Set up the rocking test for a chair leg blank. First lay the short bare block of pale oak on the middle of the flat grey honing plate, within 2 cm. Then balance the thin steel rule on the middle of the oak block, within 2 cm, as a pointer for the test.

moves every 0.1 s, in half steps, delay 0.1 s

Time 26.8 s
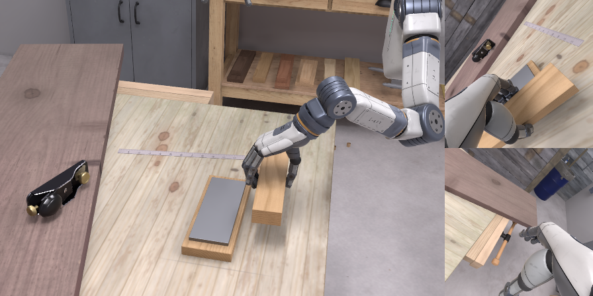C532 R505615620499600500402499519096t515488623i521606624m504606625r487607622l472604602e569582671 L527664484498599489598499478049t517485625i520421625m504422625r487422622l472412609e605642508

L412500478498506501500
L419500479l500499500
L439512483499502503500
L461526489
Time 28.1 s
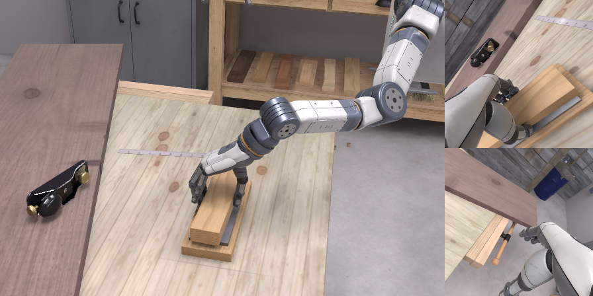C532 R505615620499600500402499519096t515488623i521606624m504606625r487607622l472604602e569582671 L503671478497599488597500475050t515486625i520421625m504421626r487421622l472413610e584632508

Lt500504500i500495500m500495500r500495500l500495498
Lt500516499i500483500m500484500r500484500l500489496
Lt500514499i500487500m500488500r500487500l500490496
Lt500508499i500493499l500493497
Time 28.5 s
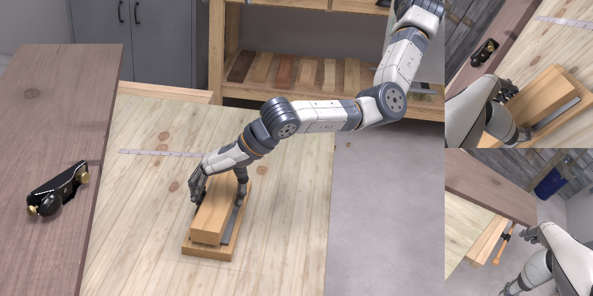C532 R505615620499600500402499519096t515488623i521606624m504606625r487607622l472604602e569582671 L503671478497599489597500475064t515493625i521413626m504414626r487414622l473410609e584632508

L500496500
L500474500t500498501l500502501
L498448501
L500430512500502500500
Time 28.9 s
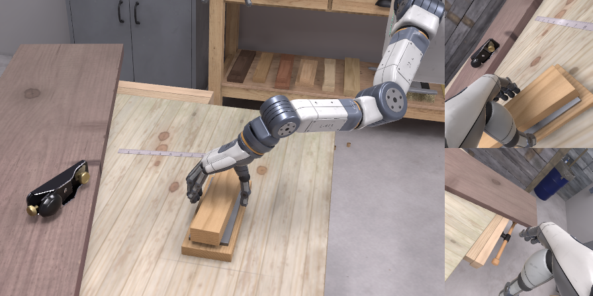C532 R505615620499600500402499519096t515488623i521606624m504606625r487607622l472604602e569582671 L503669478497599489597500475080t515501624i521406625m504406626r487406622l473405607e584631507

L504430526502506499500
L507452554505510497500
L510482583508514498500
L512500598510516497500
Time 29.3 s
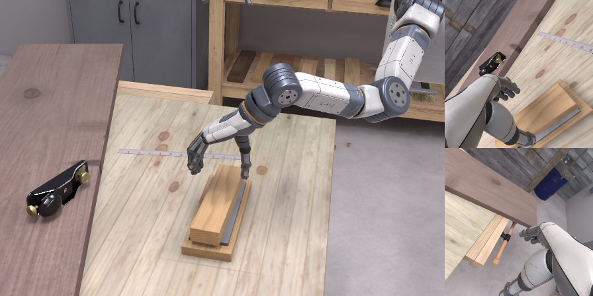C532 R505615620499600500402499519096t515488623i521606624m504606625r487607622l472604602e569582671 L504656485497599490596500471079t515500625i521406625m504406626r487406622l473405607e584628506

L513504599510516497500
L512508598509514495500e502532520
L512516593507514496500e502534522
L512534589508512498500
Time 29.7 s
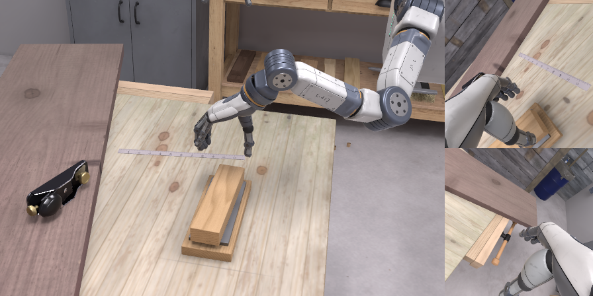C532 R505615620499600500402499519096t515488623i521606624m504606625r487607622l472604602e569582671 L507656506499600496592500460078t515500625i521406625m504406626r487406622l473405607e587635509

L509552576506508499500
L507568566
L506572552
L504548530
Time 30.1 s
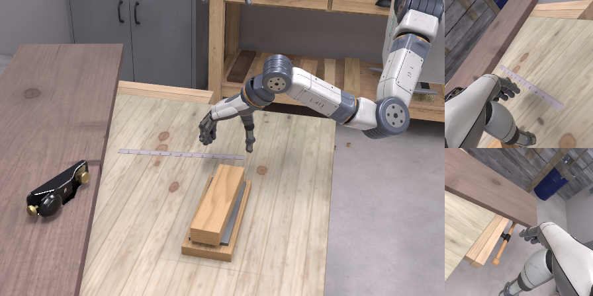C532 R505615620499600500402499519096t515488623i521606624m504606625r487607622l472604602e569582671 L509667523500600500589500454078t515500625i521406625m504406626r487406622l473405607e590644514

L501518509
hold
hold
Lt501500500
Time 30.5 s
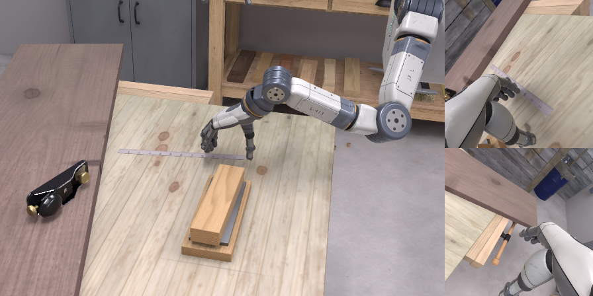C532 R505615620499600500402499519096t515488623i521606624m504606625r487607622l472604602e569582671 L509673527500600500589500454078t515500625i521406625m504406626r487406622l473405607e592647516

Lt517491501i501492499m500497500
Lt545467494i502480494m500482500r500491499l499497499
Lt556440478i504463483m500462493r499480496l495489494
Lt537424460i505463478m501454483r496461485l491482488
Lt499428456i504474481m501462478r496464482l489476481
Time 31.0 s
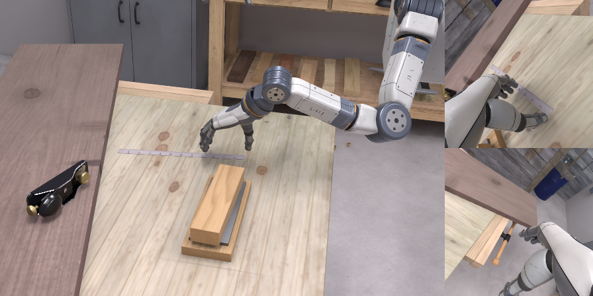C532 R505615620499600500402499519096t515488623i521606624m504606625r487607622l472604602e569582671 L509673527500600500589500454070t560470620i523385619m503386625r487396621l471402606e592647516

Li502488489r497478486l492481482
Lt483479487i501494493m500490491r499490491l495487486
Lt490492496r499493493l498496495
L500504500l499498497
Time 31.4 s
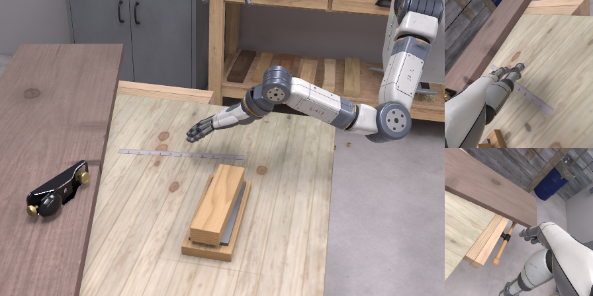C532 R505615620499600500402499519096t515488623i521606624m504606625r487607622l472604602e569582671 L509673527500600500589500454031t561400576i526359599m504348604r483361603l461380589e592647516

L500528500t497498499l499498497
L499552498r500499499
L499556498
L500544500t501500500
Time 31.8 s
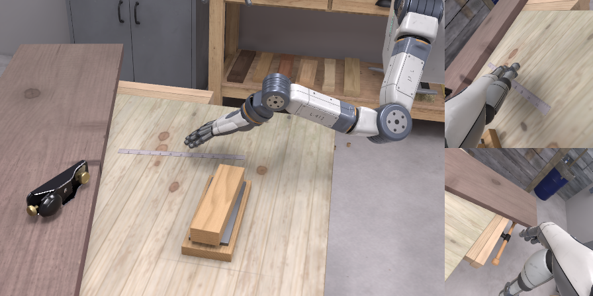C532 R505615620499600500402499519096t515488623i521606624m504606625r487607622l472604602e569582671 L509679527500600500589500454030t556396574i527357597m504347602r482355598l460379588e593649517

L501536502
L500528500
L500516500t499500500l500498497
L502508499t498499500m500501501
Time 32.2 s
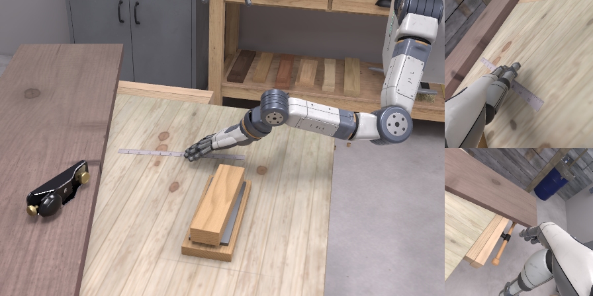C532 R505615620499600500402499519096t515488623i521606624m504606625r487607622l472604602e569582671 L509686527500600500589500454031t558397574i527357597m504345601r482355598l460379588e594651519

hold
Lt499500500
L501504502m500503504
L501510502t499500500m500504505
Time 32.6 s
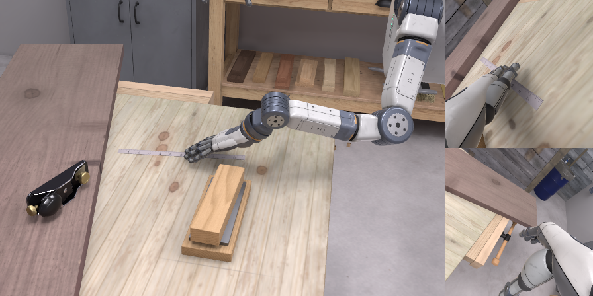C532 R505615620499600500402499519096t515488623i521606624m504606625r487607622l472604602e569582671 L509687527499600500589501454031t556396574i527357597m505344599r482355598l461379588e595651519

L504516500500502496500t500499500
L516516495500506496500m500505506
L532514490500510496500m500506507r500499499
L553510484497516495500t499500500i500501501m501508509r500501500
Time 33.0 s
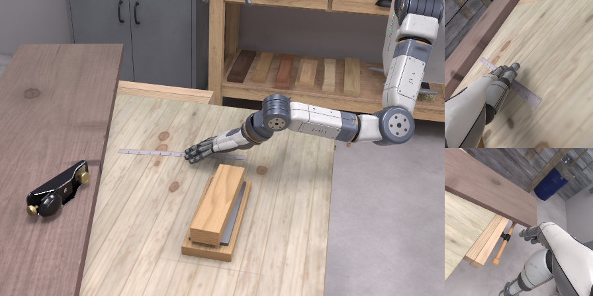C532 R505615620499600500402499519096t515488623i521606624m504606625r487607622l472604602e569582671 L510688527498600501588503453032t557396574i527357596m504343597r482354597l461379588e596651519

L572508480498520492500t500500501
L586508476498526492500t499500500i500501502r500501501
L594510474498528492500i500500501m501509510r500501501e561494484
L596510472498530492500i500501501r500501501
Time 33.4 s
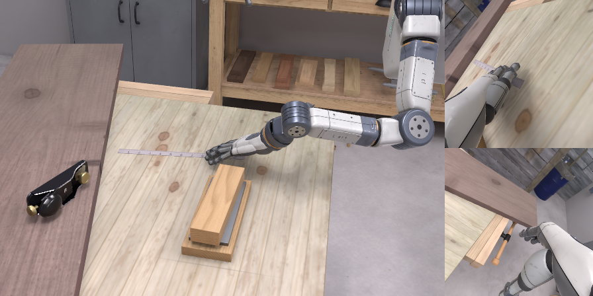C532 R505615620499600500402499519096t515488623i521606624m504606625r487607622l472604602e569582671 L523688523497600501581503441032t556396574i527357596m503343597r482355597l461379588e606650515

L597510474498532492500i500501501m502510510
L597510474496532493500m503510511r500501501
L598508473496532493500r500501502
L598508476498532492500
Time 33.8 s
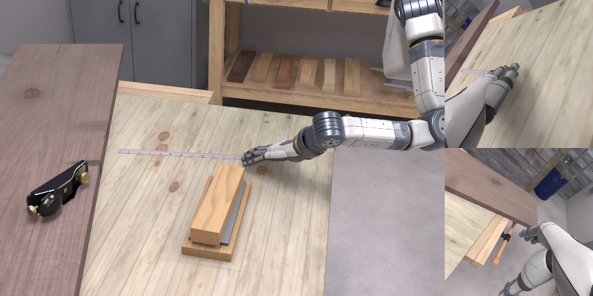C532 R505615620499600500402500519096t515488623i521606624m504606625r487607622l472604602e569582671 L542688517497600501567503426031t555396574i527356596m503344598r482355597l461379588e620649514

L596508477498532492500m503510511
L590508478496530493500r501500500
L577508481494528494500m504511512
L563508485493522492500
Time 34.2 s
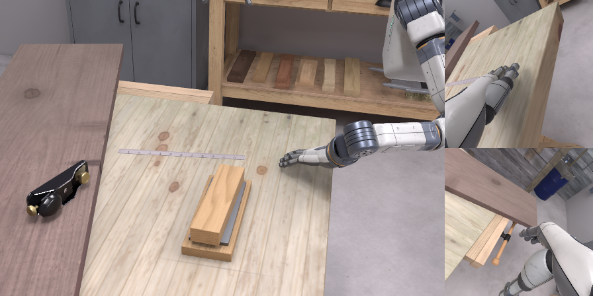C532 R505615620499600500402499519096t515488623i521606624m504606625r487607622l472604602e569582671 L561688512497600502550504413031t555396574i527357597m503345599r482355598l461379588e631646514

L547506488495516491500m504512513
L527498495496510493500m504513513
L512488497494506494500m504513513
L506474499
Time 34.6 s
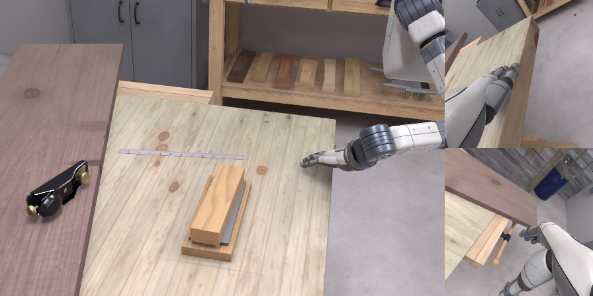C532 R505615620499600500402499519096t515488623i521606624m504606625r487607622l472604602e569582671 L571687510498600503540503408030t555396574i527357597m504346602r483355598l461379587e636644514

L502460499
L500446500i500500499m501503503
L500442500m498493494r499500500e500476481
L500460500m497491492e502480485
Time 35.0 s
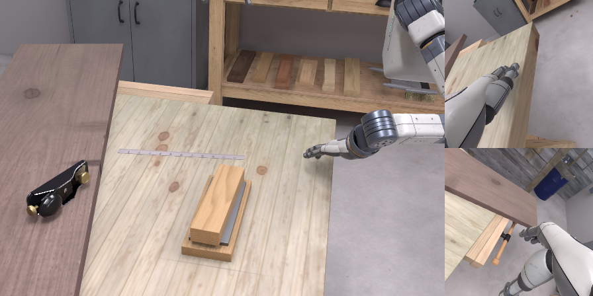C532 R505615620499600500402499519096t515488623i521606624m504606625r487607622l472604602e569582671 L571679510500600500538501408024t555396574i527357597m507357612r483355598l460379587e636641512

Li500499500m497493492
Lm499496495
hold
L494500501500498500500
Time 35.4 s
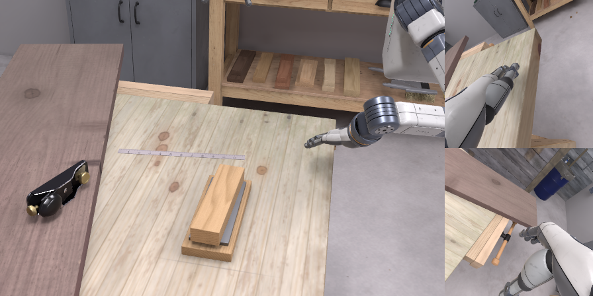C532 R505615620499600500402499519096t515488623i521606624m504606625r487607622l472604602e569582671 L571674510500600500538500408030t555396574i527356596m504348604r482355597l460378587e637639510

L455502511500484500500
L414504520500470500500
L395504524500464500500l499498497
L394502527500464500500
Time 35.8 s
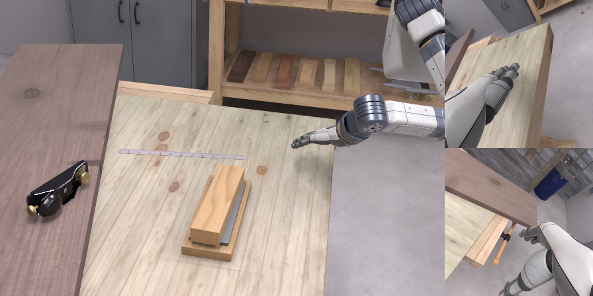C532 R505615620499600500402499519096t515488623i521606624m504606625r487607622l472604602e569582671 L562675512500600500548500413030t555396574i527356597m505347602r482355597l460378587e631640508

L392502530500462500500
L394502529499464503500l500498497
L392502530499464503500
L390502531499464503500
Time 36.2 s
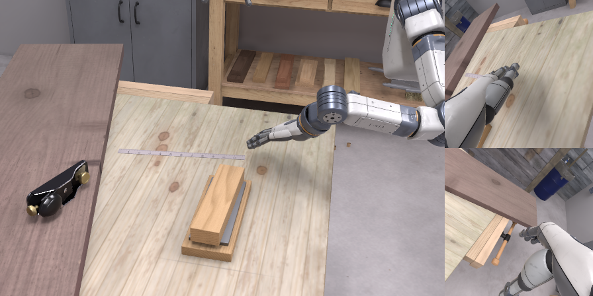C532 R505615620499600500402499519096t515488623i521606624m504606625r487607622l472604602e569582671 L539675518501600500570499428030t555396574i527356597m505347602r482355597l460379587e618640506

L395502531501466502500
L393502532501466502500
L395504531499466503500
L393504532499466503500
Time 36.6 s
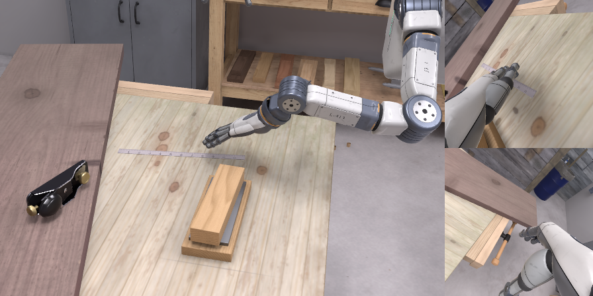C532 R505615620499600500402499519096t515488623i521606624m504606625r487607622l472604602e569582671 L517676525502600500586499448030t555396574i527356597m505347602r482355597l461379587e600638506

L393502532501468502500
L391502533499468503500
L391502533499470503500
L394504534499470503500
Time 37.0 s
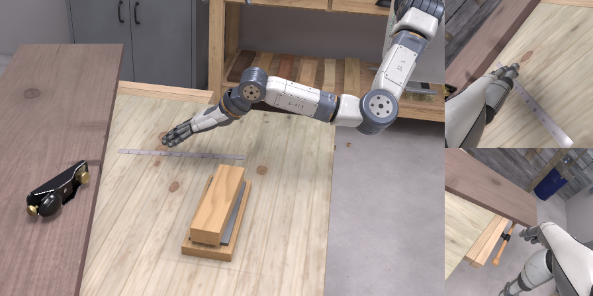C532 R505615620499600500402499519096t515488623i521606624m504606625r487607622l472604602e569582671 L494676531501600500596499470030t555396574i527356597m505347602r482355597l461379587e581639515

L398510532499472503500
L406518531499474503500
L434532522499482503500
L463546513499492503500
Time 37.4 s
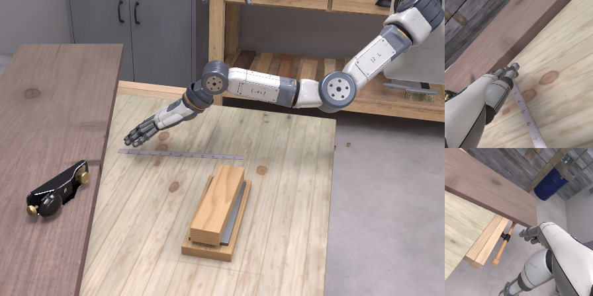C532 R505615620499600500402499519096t515488623i521606624m504606625r487607622l472604602e569582671 L472679538501600500600499491030t555396574i527356597m505347602r482355597l461379587e562635532

L483546503
L492538502
L497520502
hold
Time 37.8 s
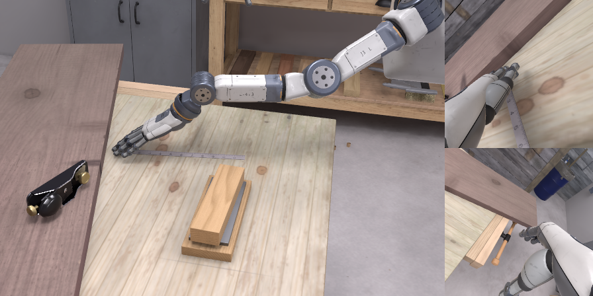C532 R505615620499600500402499519096t515488623i521606624m504606625r487607622l472604602e569582671 L467687539500600500600500494031t555396574i527356597m504345600r482355597l461378587e558633539

hold
Lm500503504
L505508501
L511508503m500504505
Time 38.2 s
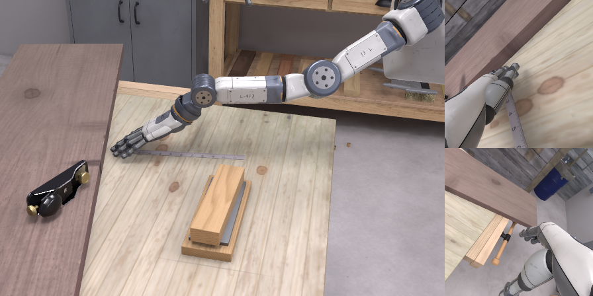C532 R505615620499600500402499519096t515488623i521606624m504606625r487607622l472604602e569582671 L466687539498600500600502494031t555396574i527356597m505344599r482355597l461378587e558633539

L518508503
L526508501m500505506
L535508500
L544508499m500506507
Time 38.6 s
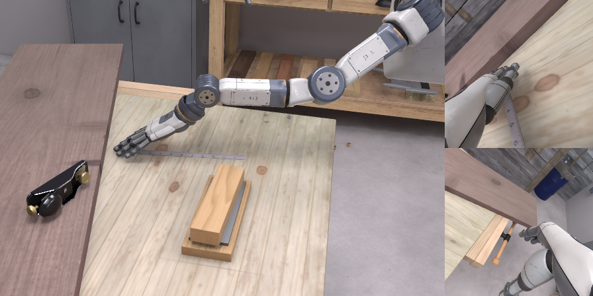C532 R505615620499600500402499519096t515488623i521606624m504606625r487607622l472604602e569582671 L469688540498600500600502494032t555396574i527356597m504344599r482355597l461378587e561637537

L553508496r501500500
L558508495m501507508
L559508497
L553508498m500508509
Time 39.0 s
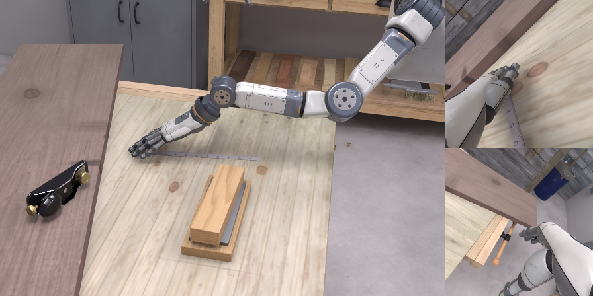C532 R505615620499600500402499519096t515488623i521606624m504606625r487607622l472604602e569582671 L479688539497600500600503494031t555396574i527356597m504344599r483355597l460378587e571643529

L541508498m500508509
L525508499m500509509
Lm500509509
Lm500509509
